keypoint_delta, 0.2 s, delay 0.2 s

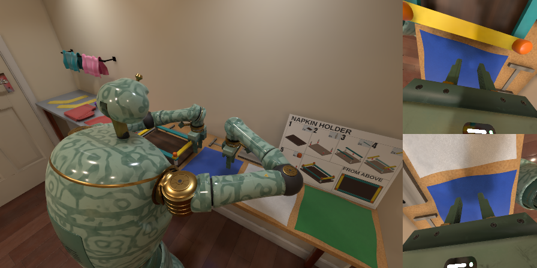R 137 611 637, 0 100 1, -51 0 -86, 36. L -21 610 749, 1 100 1, 50 -1 87, 36. Base. Camera 687, 0 57 82, 100 0 0

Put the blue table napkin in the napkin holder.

R503548494 L499548492499501499499500499
